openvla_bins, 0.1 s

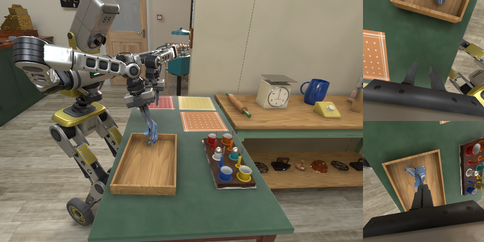R -141 -9 829, 24 86 45, 97 -22 -11, 2. L -148 -96 1032, -4 88 47, -100 -4 -2, 31. Base. Camera 543, 4 -89 -46

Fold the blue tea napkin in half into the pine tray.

127 133 125 129 129 126 0 128 128 128 128 128 128 72 128 128 128
